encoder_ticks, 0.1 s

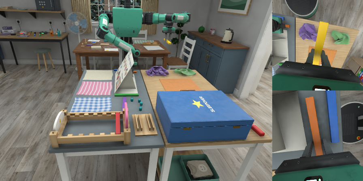R joints 77 2 -118 88 -104 73 0, 472 36 14, 1 -20 -98, -100 -3 0, 37. L joints 103 68 -96 113 -83 94 -135, 515 366 350, 0 0 -100, 0 100 0, 24. Torso joints 719. Base. Camera 2166 -116 688, -88 11 -47, 10 99 4
2926,2074,702,3045,869,2875,2051,37,3217,2817,957,3333,1099,3115,514,24,719,0,0,2048

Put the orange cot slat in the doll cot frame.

2937,2068,689,3045,880,2863,2054,37,3218,2817,957,3333,1099,3115,514,0,719,0,0,2048
